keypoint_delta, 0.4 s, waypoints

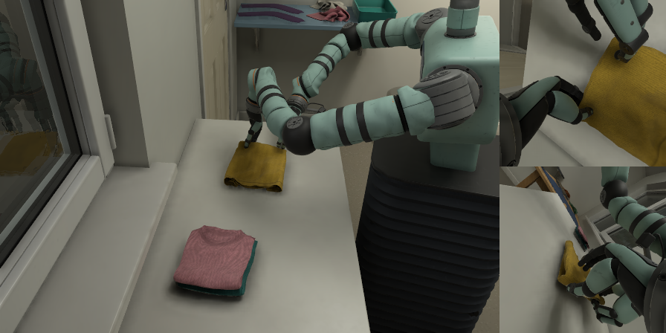R 109 689 1094, -35 88 -32, -23 -41 -88, 38, tips 13 14 105, 18 64 105, 3 65 105. L -2 696 1094, -41 74 -54, -19 -65 -74, 4, tips 14 -33 103, 18 -50 105, 4 -49 104. Base. Camera 1542, 1 58 82, 100 -1 0

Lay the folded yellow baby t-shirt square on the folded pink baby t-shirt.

R500500500501502504499498496t500498500i500502500m500502500 L500498500501502503499497497t501485494i499511496m500505498 B500500500
